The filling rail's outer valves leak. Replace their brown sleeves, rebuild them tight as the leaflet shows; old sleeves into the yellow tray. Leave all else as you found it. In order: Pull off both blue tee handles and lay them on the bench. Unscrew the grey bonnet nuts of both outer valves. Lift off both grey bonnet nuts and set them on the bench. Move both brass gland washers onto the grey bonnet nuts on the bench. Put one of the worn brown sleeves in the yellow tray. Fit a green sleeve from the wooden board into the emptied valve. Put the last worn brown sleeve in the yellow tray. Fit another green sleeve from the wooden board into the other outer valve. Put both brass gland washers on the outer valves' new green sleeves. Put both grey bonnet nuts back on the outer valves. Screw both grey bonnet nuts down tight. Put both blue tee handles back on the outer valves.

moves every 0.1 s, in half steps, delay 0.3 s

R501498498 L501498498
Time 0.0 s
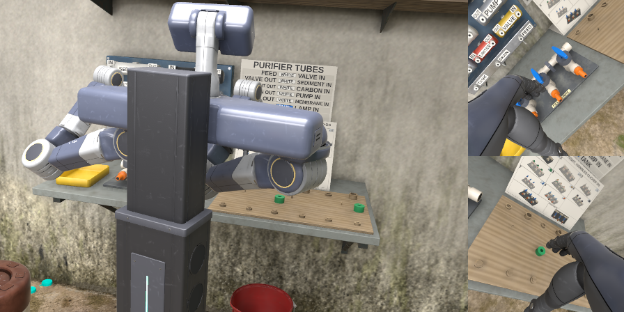C515 R523590595500600500540500592096t515488623i521606624m504606625r487607622l472604602e488592522 L425588600500600500460500408096t515512623i521394624m504394625r487393622l472396602e377592537

hold
Li501500500r500511501l500502501
Li502500500m501500500r500542494l502524507
Li502500500m502500500r502564467l506554496
Lr503552448l507562468
Lr502523455l504538454
Lr501503476l502512463
Ll500499483
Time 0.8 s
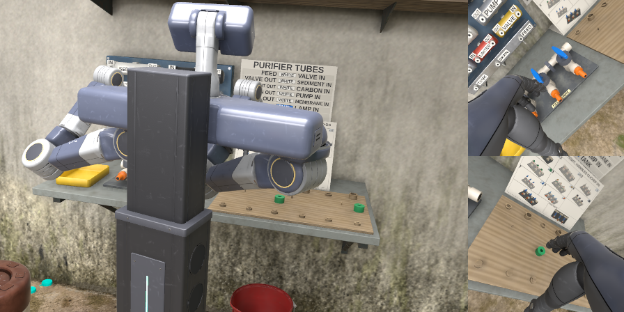C515 R523590595500600500540500592096t515488623i521606624m504606625r487607622l472604602e488592522 L425588600500600500460500408096t515512623i523395624m505394625r488436614l474422609e377592537

Lr500500497
Lr500500498
Ri501500500r500489501l500498501
Ri502500500m501500500r500458494l502476507
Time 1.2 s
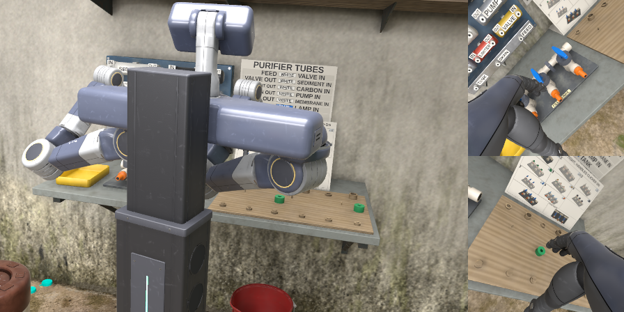C515 R523590595500600500540500592096t515488623i521606624m504606625r487607622l472604602e488592522 L425588600500600500460500408096t515512623i523394624m506394625r490460568l479461562e377592537

Rm502500500r502436467l506446496
Rm502500500r503448447l507438468
Ri501500500r502476456l504462454
Rl502488462
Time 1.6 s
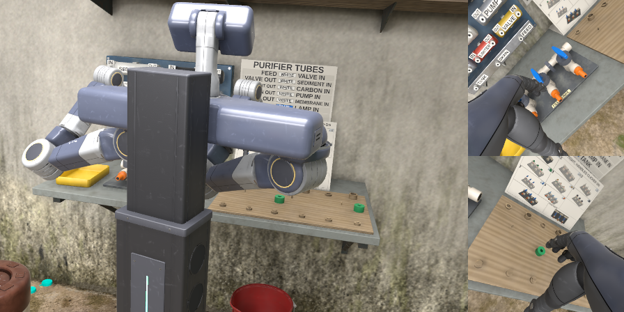C515 R523590595500600500540500592096t515488623i522605624m504606625r487578620l473590608e488592522 L425588600500600500460500408096t515512623i523394624m506394625r490460567l478461560e377592537

Rl500500484
Rr500501495l501500495
R501496498r500500498 L501494498
R501486498r500500498e500488500 L501484498e500488500
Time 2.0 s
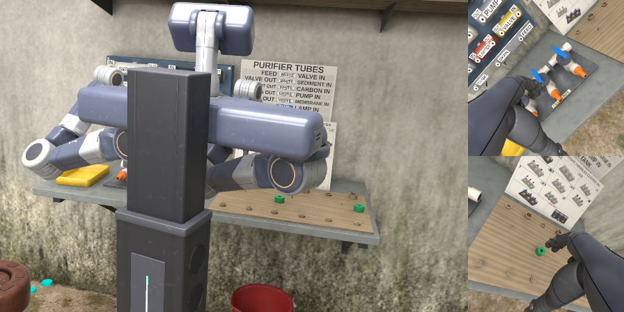C515 R523590595500600500540500592096t515488623i524605624m506606625r490540571l478539563e488592522 L425588600500600500460500408096t515512623i523394624m506394625r490460567l478461560e377592537

R501472496r500500498l500500499e499472498 L501472496e501474498
R501460496r500500498e499462498 L501460496e501464498
R501452496e501454502 L501452496e501456502
R501446498e501450504 L501446498e499450504
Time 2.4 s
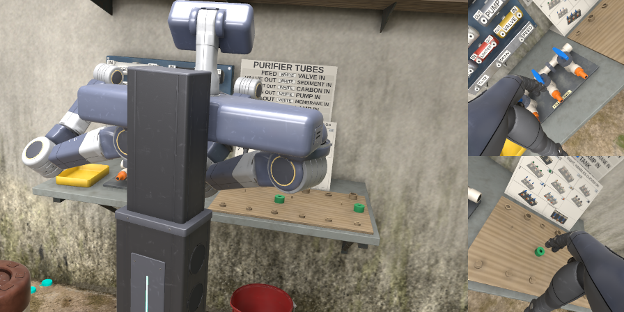C515 R523588595500600500540500592096t515488623i524605624m506606625r490540568l479539560e488591523 L425586600500600500460500408096t515512623i523394624m506394625r490460567l478461560e377590538

R501448498e501452504 L502448499e499452502
R501454498e501454502 L501452498e501456502
R501458498e500458500 L501456496e500460500
R501460498e500460500 L501458498e499462498
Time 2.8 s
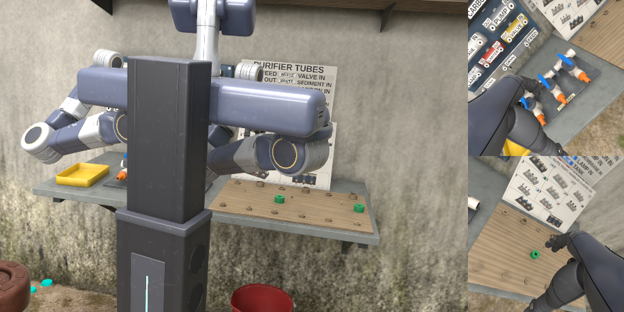C515 R523577595500600500540500592096t515488623i524605624m506606625r490540566l479539559e488581523 L425575600500600500460500408096t515512623i523394624m506394625r490460567l478461560e377580538

R501458496e500458500 L501458498e500460500
R501460496e500460500 L501460498e500462500
R501460498e500462500 L501460498e500462500
R501460498e500462500 L501460496e500462500
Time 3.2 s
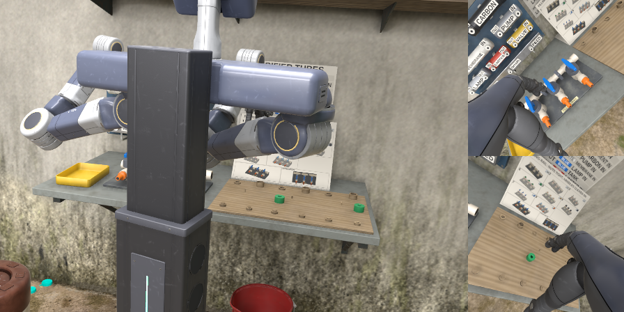C515 R523567595500600500540500592096t515488623i524605624m506606625r490540566l479539559e488571523 L425565600500600500460500408096t515512623i523394624m506394625r490460567l478461560e377570538

R501462498e500462500 L501462496e500464500
R501466498e499466498 L501466498e501468498
R501474496e501472496 L501474498e503474495
R501486496e501486496 L503486495e503486495
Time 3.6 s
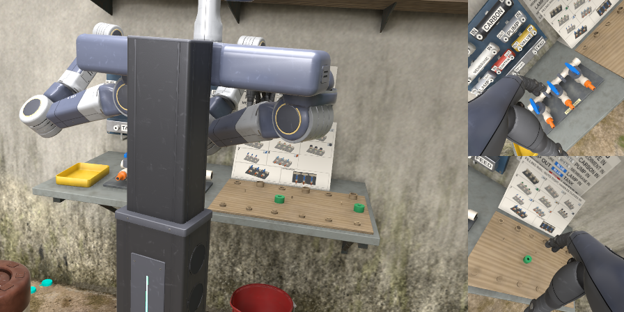C515 R523558595500600500540500592096t515488623i524605624m506606625r490540566l479539559e488562523 L425556600500600500460500408096t515512623i523394624m506394625r490460567l478461560e377561538

R501496498
hold
hold
hold
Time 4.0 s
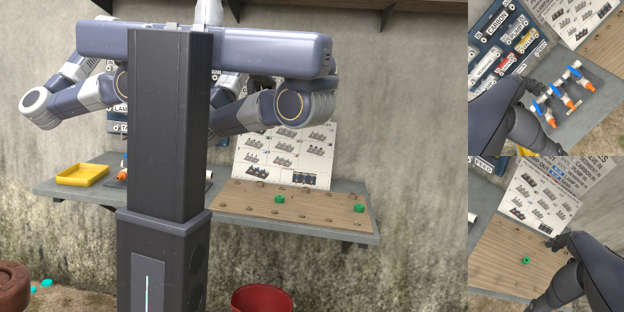C515 R523554595500600500540500592096t515488623i524605624m506606625r490540566l479539559e488556522 L425552600500600500460500408096t515512623i523394624m506394625r490460567l478461560e377556537

L501496498
R501496498
R502492501504498499500
R506484507508496500500e509502510
R508474514510494499500e516500518
